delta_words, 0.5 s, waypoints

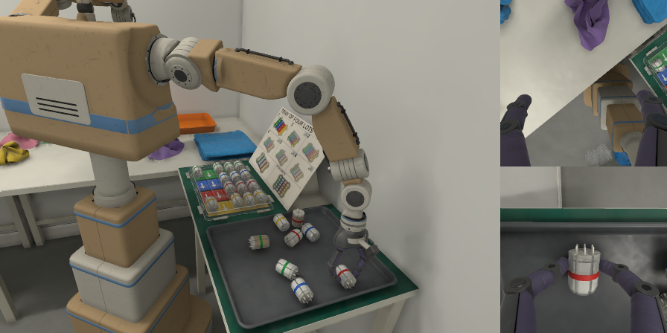R 283 601 571, 5 99 -15, -95 0 -30, 33, tips 0 -25 146, 0 25 146. L -488 261 1283, 0 100 0, 94 0 -34, 126, tips 0 75 146, 0 -74 147. Base. Camera 634, 2 45 89, 100 -5 0

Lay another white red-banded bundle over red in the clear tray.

R left 44 up 56 away 41 tipnear 1 close 15t500513496i500482494 L right 0 tipaway 0 B500500500
